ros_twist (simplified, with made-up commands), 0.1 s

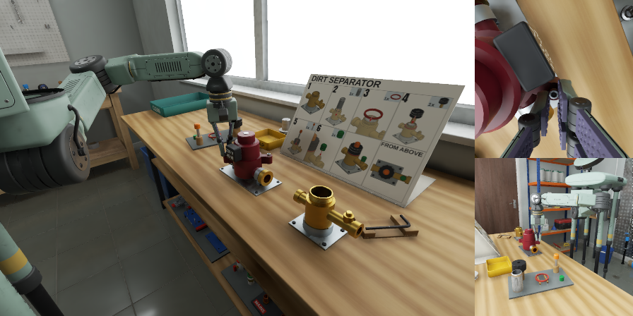R 638 -28 95, 0 0 -100, -74 68 0, 8. Base. Camera 178 -501 390, 65 61 -45, 65 -75 -7

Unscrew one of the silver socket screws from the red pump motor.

twist: {linear: {x: -0.017, y: 0.004, z: 0.001}, angular: {x: 0.01, y: 0.01, z: 2.24}}
gripper: {position: 0.006}
cmd_vel: {linear: {x: 0.000, y: 0.000}, angular: {z: 0.00}}
